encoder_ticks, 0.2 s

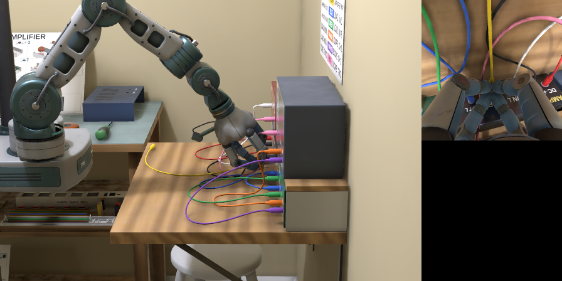R joints 71 -85 30 107 -3 12 -25, 618 -21 47, 50 17 -85, 63 60 49, 4, tips 0 -14 155, 14 0 155, 0 9 153, -10 0 154. Torso joints 551. Base. Camera 567 -1697 604, -4 96 -29, 100 3 -2
2860,1084,2389,3260,2016,2180,1759,4,0,-14,155,14,0,155,0,9,153,-10,0,154,551,0,0,2048

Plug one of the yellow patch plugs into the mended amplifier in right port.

2860,1084,2389,3261,2017,2179,1760,0,0,-5,151,1,0,148,0,0,148,-1,0,148,551,0,0,2048
